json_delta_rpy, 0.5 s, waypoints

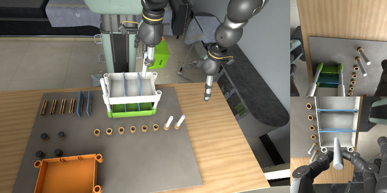R 369 97 1098, -4 -2 -100, -100 -9 4, 10, tips 0 -16 145, 23 78 145, 0 12 147, -23 77 145. L 399 340 985, 0 0 -100, 100 0 0, 126, tips 0 89 136, 23 -88 138, 0 -88 138, -23 -88 138. Base. Camera 778 10 1458, -55 14 -82, 12 99 9

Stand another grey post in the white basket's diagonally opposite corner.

{"right": {"position": {"x": -54.6, "y": 63.2, "z": -28.0}, "rotation": {"roll": 0.1, "pitch": -0.1, "yaw": -4.9}, "grip": 0.00, "thumb": {"thumb_x": 0.0, "thumb_y": 10.6, "thumb_z": -3.8}, "index": {"index_x": 0.0, "index_y": 0.8, "index_z": -0.5}, "middle": {"middle_x": 0.0, "middle_y": -16.9, "middle_z": -7.1}, "ring": {"ring_x": 0.0, "ring_y": 0.1, "ring_z": -0.1}}, "left": {"position": {"x": 0.3, "y": -0.4, "z": 0.4}, "rotation": {"roll": 0.0, "pitch": -0.1, "yaw": 0.6}, "thumb": {"thumb_x": 0.0, "thumb_y": 0.4, "thumb_z": -0.7}, "index": {"index_x": 0.0, "index_y": -0.1, "index_z": -0.5}, "middle": {"middle_x": 0.0, "middle_y": 0.1, "middle_z": 0.1}, "ring": {"ring_x": 0.0, "ring_y": -0.5, "ring_z": -0.5}}, "base": {"forward": -0.2, "left": -0.3, "turn_left": 0.0}}
